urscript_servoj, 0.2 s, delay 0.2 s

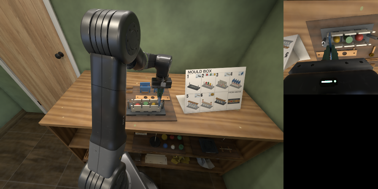R joints 56 31 82 0 67 -22, 278 -446 1001, 0 0 -100, 56 83 0, 5. Torso joints 441. Base. Head -34 42. Camera -101 -49 1489, 61 -42 -67, -57 -82 0
servoj([0.9842, 0.5453, 1.4357, 0.0008, 1.1610, -0.3899])
rq_move(244)
set_torso([0.441])
set_base([0.000, 0.000, 0.0000])
set_head([-0.6012, 0.7313])

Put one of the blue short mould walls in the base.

servoj([0.9769, 0.5536, 1.4471, -0.0078, 1.1392, -0.3791])
rq_move(255)
